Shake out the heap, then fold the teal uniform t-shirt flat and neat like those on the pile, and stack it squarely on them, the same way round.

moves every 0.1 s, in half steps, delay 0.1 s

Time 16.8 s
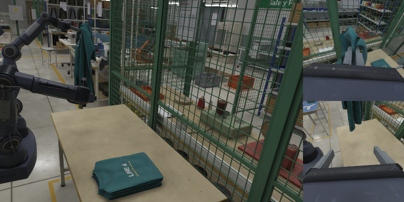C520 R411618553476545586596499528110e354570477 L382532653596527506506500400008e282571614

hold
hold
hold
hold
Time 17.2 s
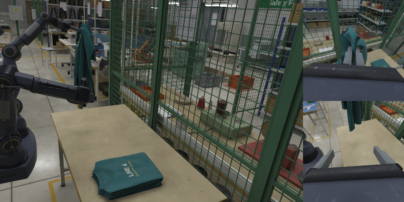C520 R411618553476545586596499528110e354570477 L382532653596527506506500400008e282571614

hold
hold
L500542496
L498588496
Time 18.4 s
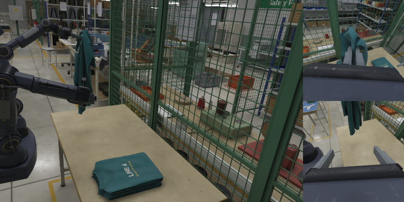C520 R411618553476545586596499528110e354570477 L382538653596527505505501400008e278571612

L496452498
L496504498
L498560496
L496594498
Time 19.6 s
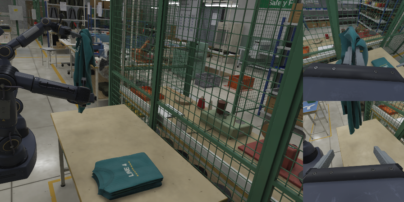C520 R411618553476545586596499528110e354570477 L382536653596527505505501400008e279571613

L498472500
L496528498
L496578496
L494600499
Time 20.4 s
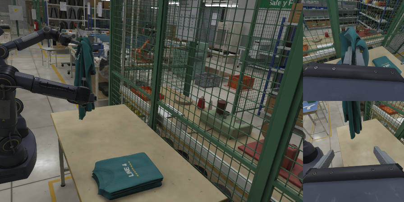C520 R411618553476545586596500528110e354570477 L382554654596526506506500400008e270570605

L498408496
L498392496
L498402498
L498446500
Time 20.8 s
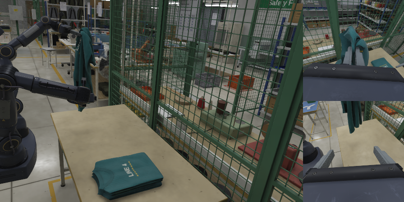C520 R411618553476545586596499528110e354570477 L382534653596527505506500400008e281571614

L498482498
hold
hold
hold
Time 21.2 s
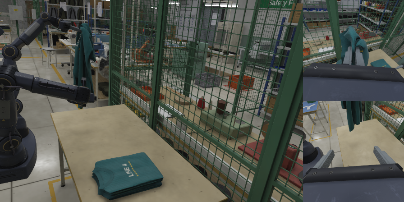C520 R411618553476545586596499528110e354570477 L382532653596527506506500400008e282571615

hold
hold
L496498498
L496498500
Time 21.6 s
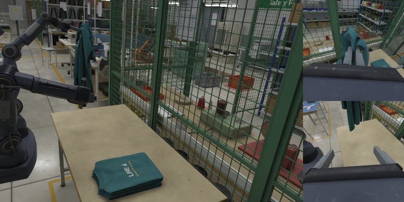C520 R411618553476545586596500528110e354570477 L382532653596527506506500400008e282571614

hold
hold
hold
hold
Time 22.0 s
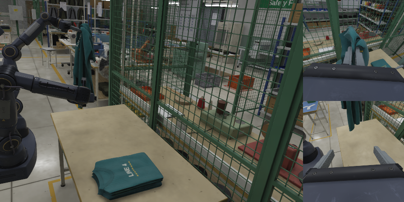C520 R411618553476545586596499528110e354570477 L382532654596527506506500400008e282571615

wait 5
R489494509502502502500 L496502504498494502500
R481488524502504502500 L496508515496484502500
R470482540504506500500 L495514525494474505500
R461478549506510499497 L496518533493468507500
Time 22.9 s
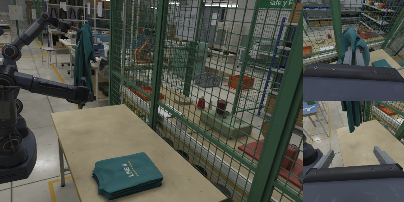C520 R408616557477544587597500526110e352570475 L382534656595529513514499401008e281571614

R458476553506512501500 L494520535493464509500
R460476555506512501496 L494520537493464509500
R460476553506510501500 L494520535493464509500
R460476553506510501500 L494520535493464509500
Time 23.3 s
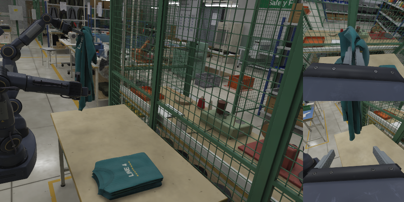C520 R400611569484540590598500517106e347570470 L381539664586536535539495408008e282571614

R458476553506510499500 L494520535493464509500
R458476553506510499497 L492520533493464509500
R460476553506510501500 L492520533495462507500
R460476553506510501500 L492520533495462507500
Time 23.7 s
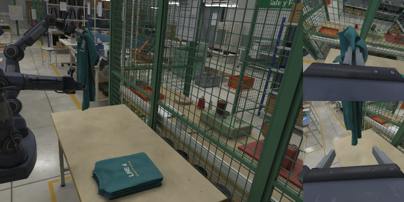C520 R391606582491536593600499510103e346570469 L380544672571544554563494422007e288571615

R460478553506510501500 L491520531493464509500
R460478553506510499500 L491520529493464509500
R458476553506510499500 L491520529493464509500
R457474551508510501497 L489520529495464509500
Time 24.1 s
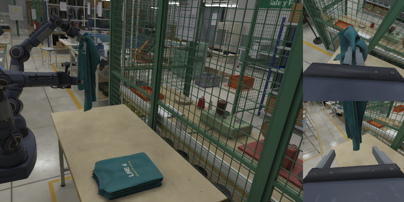C520 R383602594498532595600500502103e347570471 L379549680551552569582496442007e298572616

R461478547506510501500 L489518529495466509500
R466480542506508499500 L491516525495470507500
R475484531504506500500 L494512517496478504500
R480488520502506500500 L495506511498484504500
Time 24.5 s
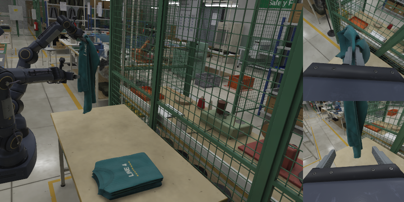C520 R375597605505528596600500495100e348569476 L377553686531557576593498463007e311574616

R487490509 L496502502498492502500
R496496500502500500500
L496498498500498500500
hold
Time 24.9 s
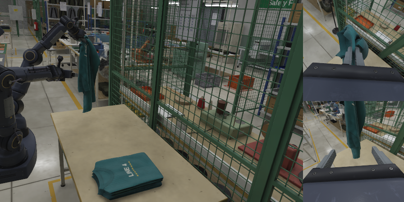C520 R374596607506527596600500493100e348568476 L377554687526559577595499468007e314575616

R498498498
L498496496502500500500
hold
L498498496
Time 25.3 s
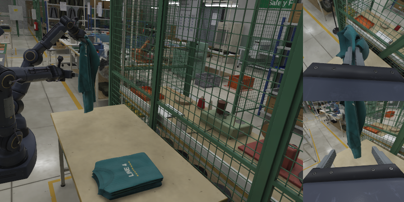C520 R374596607506527596600500493100e348568476 L377554687526558577595500468007e314575616

hold
hold
hold
hold
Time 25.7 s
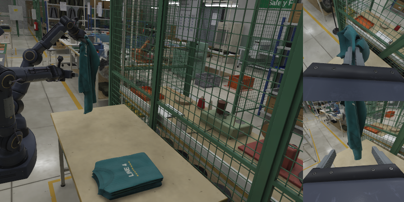C520 R374596607506527596600500493100e348568476 L377554687526558577595500468007e313575616

hold
hold
hold
hold
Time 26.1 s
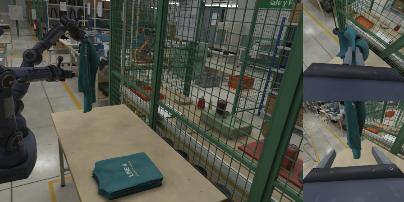C520 R374596607506527596600500493100e348568476 L377554687526558577595500468007e313575616

hold
hold
hold
hold
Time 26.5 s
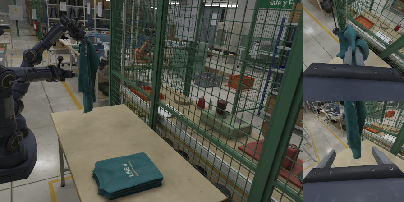C520 R374596607506527596600500493100e348568476 L377554687526558577595500468007e313575616

hold
hold
hold
hold
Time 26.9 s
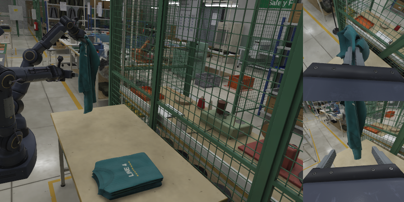C520 R374596607506527596600500493100e348568476 L377554687526558577595500468007e313575616

hold
hold
hold
hold
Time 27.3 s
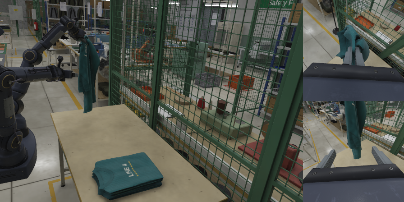C520 R374596607506527596600500493100e348568476 L377554687526558577595500468007e313575616

hold
hold
hold
hold
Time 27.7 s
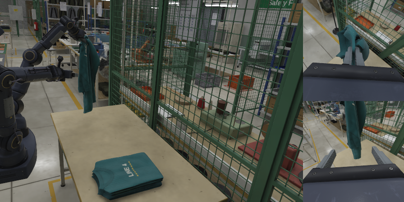C520 R374596607506527596600500493100e348568476 L377554687526558577595500468007e313575616

hold
hold
hold
R498504498 L497502494498494496500
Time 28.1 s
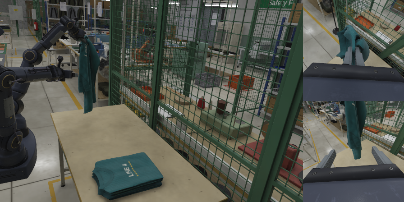C520 R374596607506527596600500493100e348568476 L377554687526558577595500468007e313575616

R500510498 L497506492493488491500
R502516498 L497512490489482487500
R502520496 L494518487484476482500
R500520496 L494520485482474480500
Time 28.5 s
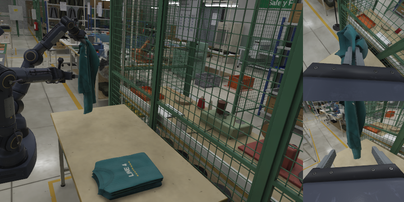C520 R374600607506527596600500493100e349568477 L377557686522563575597488481007e315576616

R500520496500498500500 L494518487482476482500
R500522498 L494518487484476482500
R500522498 L496520486484476480500
R500522496e499498508 L494518485482476480500
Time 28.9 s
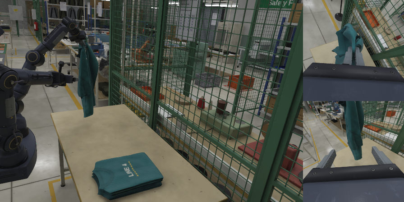C520 R375605607505527596600500494100e350569478 L376561683519569569596473501007e317577616

R500522496500498500500 L494518485482474480500
R500520498 L496518484484474480500
R502522498 L496520486484476480500
R498522498 L494518487482476480500
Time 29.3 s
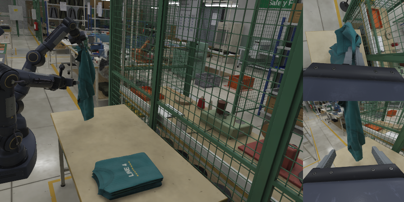C520 R375610607505527596600500495100e350568479 L376566681517576563589461524007e317577616

R498522498500498500500 L494518485482476480500
R502522496 L498518484484476482500
R502522496 L496518484484476482500
R500522498 L498518484482476480500
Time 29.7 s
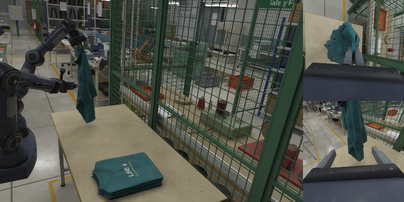C520 R375615607504527596600500496100e351568481 L375571678517581555576454545007e316577617

R500522498 L496518484482476480500
R500522498500498500500 L496516484484476480500e477498513
R500522496 L496516484484476480500
R500522496 L498518486482476480500
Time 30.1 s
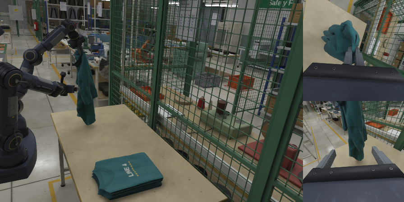C520 R376620607503527596600500497100e352568484 L375575675520586548559451564007e311576620

R502522498 L500518484482474480500
R502520498 L498516484484476480500
R500522496 L496516484484476480500
R498522496500498500500 L498516484482476480500
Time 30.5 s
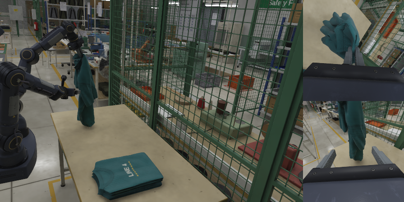C520 R376625606503527596600501497100e353568486 L375579672525588540539453579007e305575620

R500522498 L500516486482476480500
R502520498 L500514486484478482500
R500516498 L496512486486480485500
R500514498 L497508488489484487500
